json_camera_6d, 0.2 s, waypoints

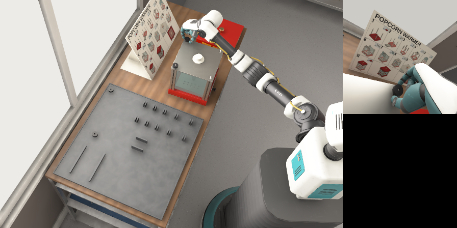R 82 -381 1807, -9 50 86, -77 -59 26, 16, tips 16 26 124, 15 70 125, 7 45 70, -10 42 62, -22 41 56. Base. Camera 1583, 8 -51 -86
{"arm": {"position": [0.082, -0.381, 1.807], "rotation": [-0.636, 0.638, -0.435, -0.767, -0.587, 0.259], "gripper": 0.016, "thumb": [0.016, 0.026, 0.124], "index": [0.015, 0.070, 0.125], "middle": [0.007, 0.045, 0.070], "ring": [-0.010, 0.042, 0.062], "little": [-0.022, 0.041, 0.056]}, "base": [0.000, 0.000, 0.000]}

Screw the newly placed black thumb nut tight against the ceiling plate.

{"arm": {"position": [0.082, -0.381, 1.807], "rotation": [-0.636, 0.637, -0.435, -0.767, -0.587, 0.260], "gripper": 0.013, "thumb": [0.002, 0.030, 0.124], "index": [0.028, 0.067, 0.125], "middle": [0.007, 0.045, 0.070], "ring": [-0.010, 0.042, 0.062], "little": [-0.022, 0.041, 0.056]}, "base": [0.000, 0.000, 0.000]}
